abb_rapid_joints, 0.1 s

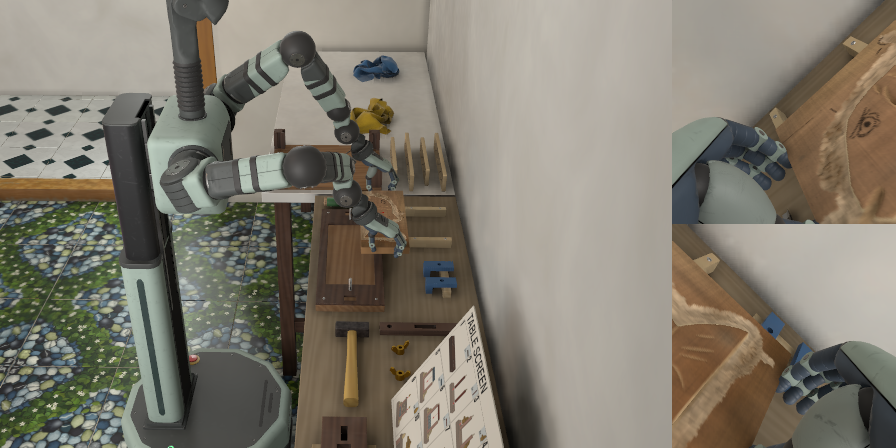R joints 113 21 56 108 55 24 0, 530 -89 96, 0 8 -100, 100 -9 0, 44, tips 11 10 104, 18 67 105, 3 68 105, -10 68 102. L joints 134 -11 -13 115 -16 18 12, 528 203 98, 1 -9 -100, -100 -10 0, 44, tips 12 -11 104, 18 -67 105, 3 -67 105, -10 -69 102. Torso joints 717. Base. Camera 431 -1702 1217, -1 84 -54, 100 2 0
T_ROB_R: MoveAbsJ [113.1,21.0,55.8,108.1,54.8,24.1,0.4], vmax, fine, tool0;
T_ROB_R: g_MoveTo 44.4;
T_ROB_R: Set_thumb [11.2,10.5,104.3];
T_ROB_R: Set_index [17.5,67.3,105.3];
T_ROB_R: Set_middle [3.4,67.6,105.3];
T_ROB_R: Set_ring [-10.4,68.2,102.3];
T_ROB_L: MoveAbsJ [134.2,-11.1,-12.8,115.3,-15.7,18.0,12.2], vmax, fine, tool0;
T_ROB_L: g_MoveTo 44.1;
T_ROB_L: Set_thumb [12.0,-10.7,104.2];
T_ROB_L: Set_index [17.7,-67.5,105.2];
T_ROB_L: Set_middle [3.5,-67.4,105.4];
T_ROB_L: Set_ring [-10.4,-68.6,102.2];
Set_torso [717.4];
Set_base [0.0,0.0,0.0];

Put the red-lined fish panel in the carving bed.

T_ROB_R: MoveAbsJ [115.9,27.0,54.8,121.2,56.6,28.6,5.5], vmax, fine, tool0;
T_ROB_R: g_MoveTo 44.3;
T_ROB_R: Set_thumb [24.2,10.5,104.3];
T_ROB_R: Set_index [21.1,66.1,105.4];
T_ROB_R: Set_middle [3.4,67.7,105.4];
T_ROB_R: Set_ring [-10.4,68.4,102.2];
T_ROB_L: MoveAbsJ [139.6,-9.9,-1.6,125.7,-6.6,23.8,14.2], vmax, fine, tool0;
T_ROB_L: g_MoveTo 44.7;
T_ROB_L: Set_thumb [22.0,-9.7,104.2];
T_ROB_L: Set_index [21.7,-66.0,105.2];
T_ROB_L: Set_middle [3.5,-66.6,105.3];
T_ROB_L: Set_ring [-10.5,-68.3,102.2];
Set_base [-0.1,0.1,0.0];
